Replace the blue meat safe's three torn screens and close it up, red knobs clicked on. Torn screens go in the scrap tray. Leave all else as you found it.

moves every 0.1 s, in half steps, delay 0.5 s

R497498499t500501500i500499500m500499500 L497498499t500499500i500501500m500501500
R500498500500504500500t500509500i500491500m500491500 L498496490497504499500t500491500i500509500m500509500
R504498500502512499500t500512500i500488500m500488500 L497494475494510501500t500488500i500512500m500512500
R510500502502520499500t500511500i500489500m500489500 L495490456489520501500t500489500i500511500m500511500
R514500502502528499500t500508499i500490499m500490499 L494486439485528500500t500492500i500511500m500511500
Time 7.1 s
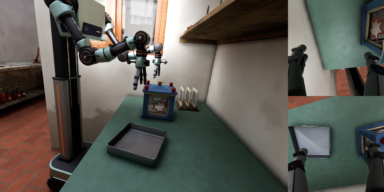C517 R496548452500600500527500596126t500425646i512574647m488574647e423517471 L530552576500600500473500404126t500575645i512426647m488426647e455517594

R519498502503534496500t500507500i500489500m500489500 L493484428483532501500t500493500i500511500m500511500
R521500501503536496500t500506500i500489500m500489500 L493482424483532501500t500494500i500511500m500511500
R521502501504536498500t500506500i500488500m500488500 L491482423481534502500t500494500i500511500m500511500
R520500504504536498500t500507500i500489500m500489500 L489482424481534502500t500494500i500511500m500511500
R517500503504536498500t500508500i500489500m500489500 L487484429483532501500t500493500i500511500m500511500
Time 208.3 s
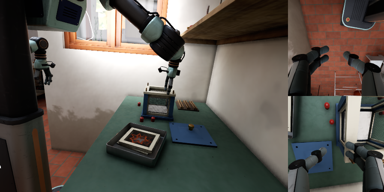C517 R542560472494599513506488599042t500470645i512529647m488530647e518496392 L347563481499600503484503401032t500525645i512476647m488476647e321523407

R567554445508492514500
R565552440513496505500
R550550442504500494500
R527546453490506483500
R510544469485508481500
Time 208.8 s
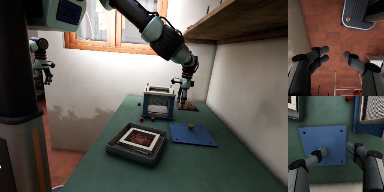C517 R561574458494600503507497600042t500470645i512529647m488530647e519496393 L347563481499600503484502401032t500525645i512476647m488476647e321523407

R501534484489506485500
R498518495494502492500
R498506496
hold
hold
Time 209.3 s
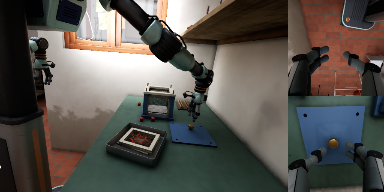C517 R574588444496600504506496600042t500470645i512529647m488529647e518498399 L347563481499600503484502401032t500525645i512476647m488476647e321523407

hold
hold
hold
hold
hold
R495516498500502500500
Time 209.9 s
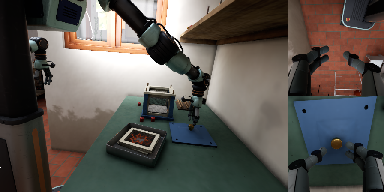C517 R575592443501600500508500600042t500470645i512529647m488529647e516501400 L347563481498600503484502401032t500525645i512476647m488476647e321523407

R491532500501502502500t500504500i500495500m500495500
R492538502t500505500
R496534500t500505500i500495500m500495500
R497520499t500505500i500494500m500495500
Rt500505500i500495500m500495500
Rt500505500i500494500m500495500
Rt500505500i500494500m500495500
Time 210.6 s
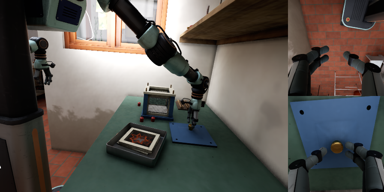C517 R574597443500600500509500600039t500472645i512527647m488527647e515502403 L347563481499600503484503401032t500525645i512476647m488476647e321523407

Rt500506498i500494498m500495498
Rt500520491i500484493m500484493
Rt500533482i500474488m500474488
Rt500536479i500471486m500471487
Ri500471486
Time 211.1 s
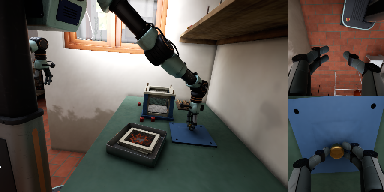C517 R573601443500600500509500600026t500478646i512521647m488521647e514503409 L347563481499600503484502401032t500525645i512476647m488476647e321523407

Rm500471487
hold
R498494501
hold
R497494499
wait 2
R499474498
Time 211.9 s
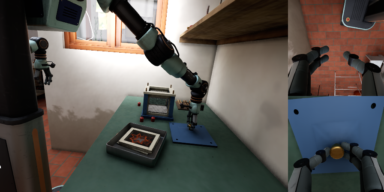C517 R574601443500600500509500600021t500481645i512519646m488519646e514503409 L347563481498600503484502401032t500525645i512476647m488476647e321523407

R499454498
R497442497
R493432499498498501500
R487416501496496500500
R478402506496496500500
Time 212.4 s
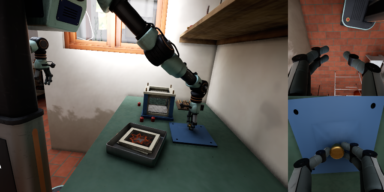C517 R574601443500600500509500600021t500481644i512519646m488519646e513503409 L347563481499600503484502401032t500525645i512476647m488476647e321523407

R463398510493494499500
R451400514491492500500
R441406516489492501500
R436408518488494499500
R432414520490498498500
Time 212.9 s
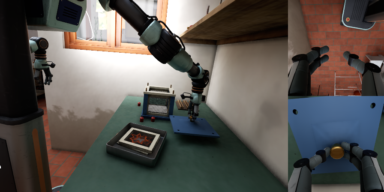C517 R573586443500600499507501600021t500481644i512519646m488520646e517498394 L347563481498600503484502401032t500525645i512476647m488476647e321523407

R430414525493502499500
R433420535497506499500
R438424546503508497500
R447432562510506498500
R455442575514502498500
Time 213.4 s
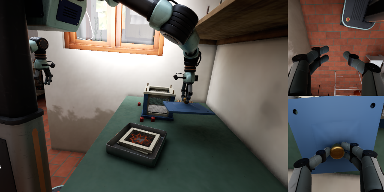C517 R560561447502599490501510599021t500481644i512519646m488520646e526481384 L347563481498600503484502401032t500525645i512476647m488476647e321523407

R466458590516494497500
R476472597515486495500
R482484605513484494500
R489494606508486494500
R493502604503494497500
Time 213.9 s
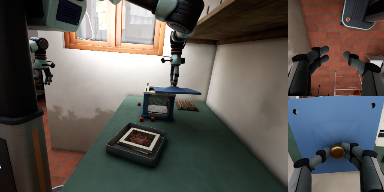C517 R543541458504599489506510599021t500481644i512519646m488520646e528475386 L347563481498600503484502401032t500525645i512476647m488476647e321523407

R495510605498500501500
R496518601498508505500
R493524600499514507500
R486528594499516507500
R480526582501514506500
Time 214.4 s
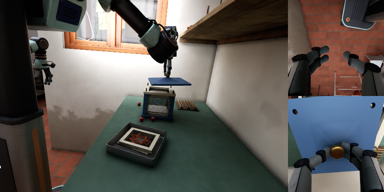C517 R538535485508600502496498600021t500481644i512519646m488520646e515501410 L347563481498600503484502401032t500525645i512476647m488476647e321523407

R479520560502510504500
R481512540503506501500
R489504518
R496498502502502499500
R500496496
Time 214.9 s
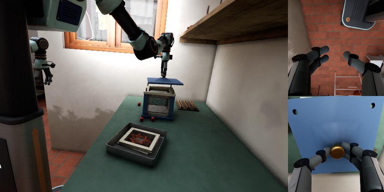C517 R536541513502600499504501600021t500481644i512519646m488520646e500500444 L347563481498600503484502401032t500525645i512476647m488476647e321523407

hold
R499496494
R497496479
R495498460502502499500
R493498446504502500500
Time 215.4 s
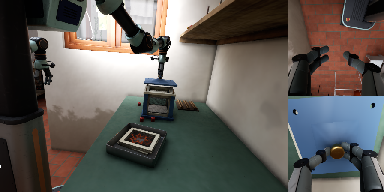C517 R532545524500600500509500600021t500481644i512519646m488520646e495495453 L347563481499600503484502401032t500525645i512476647m488476647e321523406

R493498437504502500500
R494502448
R496506467500502500500
R497510484
R496512495
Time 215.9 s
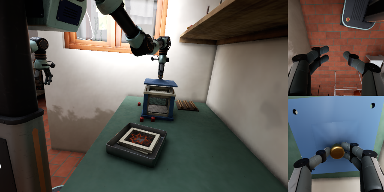C517 R532545520500600500510500600021t500481644i512519646m488520646e496499449 L347563481499600503484502401032t500525645i512476647m488476647e321523407

R497516499
R497518499
R498520496
R498520496
R498512496
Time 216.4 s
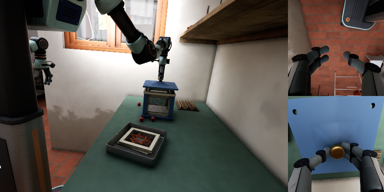C517 R531547508500600502511498599021t500481644i512519646m488520646e499506436 L347563481499600503484502401032t500525645i512476647m488476647e321523407

hold
hold
Rt500526487i500477490m500477490
Rt500509497i500492498m500492498
R497494497t500499500i500501500m500501500
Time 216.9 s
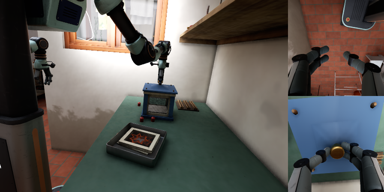C517 R531553509500600502511498599021t500481644i512519646m488520646e498507436 L347563481499600503484502401032t500525645i512476647m488476647e321523407

R497488497
R498474496t500499500i500501500m500501500
R495458498503502501500i500499500m500499500
R465454501504508505500t500495500i500505500m500504500
R436460505507516510500t500494501
R421472510509520511500t500494501
R419482511509518511500m500502500
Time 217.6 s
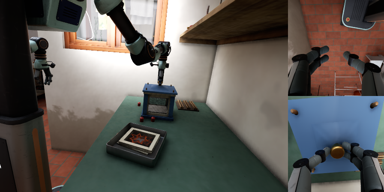C517 R531553509500600502511498599025t500479645i512521647m488522647e498507436 L347563481499600503484502401032t500525645i512476647m488476647e321523407

R432488509507514510500
R454490506506510508500t500499500i500501500m500501500
R477494502
hold
hold
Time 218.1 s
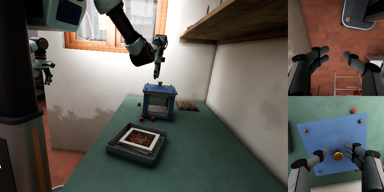C517 R520544510496600508521494597034t500474645i512526647m488526647e496509434 L347563481499600503484502401032t500525645i512476647m488476647e321523407

hold
hold
hold
R499498498
R499500498
